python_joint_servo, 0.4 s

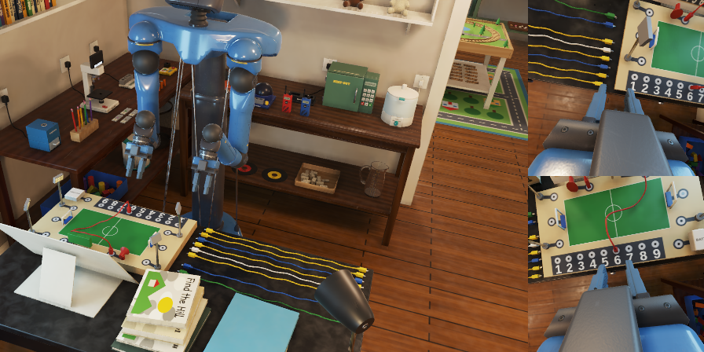R joints -25 0 141 -14 -110 17, 443 -102 172, 54 1 -84, 0 -100 -1, 35. L joints -9 -3 144 -5 -110 6, 442 179 173, 53 0 -85, 0 -100 0, 35. Torso joints 597. Base. Camera 1941 767 1306, -82 -19 -55, -27 96 8
right.servo_j([-0.436, 0.001, 2.455, -0.239, -1.919, 0.293])
right.gripper.move(0.035)
left.servo_j([-0.149, -0.047, 2.517, -0.081, -1.914, 0.097])
left.gripper.move(0.035)
torso.move(0.597)
base.move(0.000, 0.000, 0.000)

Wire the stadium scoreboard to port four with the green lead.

right.servo_j([-0.449, 0.007, 2.451, -0.249, -1.923, 0.298])
left.servo_j([-0.134, -0.050, 2.517, -0.071, -1.910, 0.091])
base.move(0.000, 0.020, 0.000)
